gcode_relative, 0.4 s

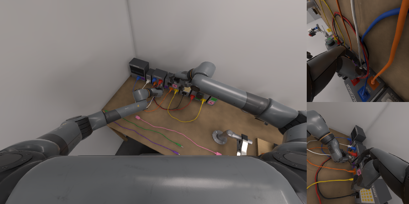R 561 -151 979, 3 6 -100, 83 56 5, 24, tips 17 18 108, 27 75 109, 6 43 75, -13 40 67. L 638 -45 862, 93 -23 -29, 31 90 30, 2, tips 30 -26 126, 24 -54 121, 6 -35 76, -12 -33 68. Base. Head 0 58. Camera 119 0 1487, 53 0 -85, 0 -100 0

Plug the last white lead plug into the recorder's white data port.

T1 G91 G1 X0.0 Y0.0 Z0.0 A0.0 B0.0 C0.0 S24.8
T2 G91 G1 X7.0 Y-2.5 Z0.8 A0.8 B-0.2 C0.0 S0.0
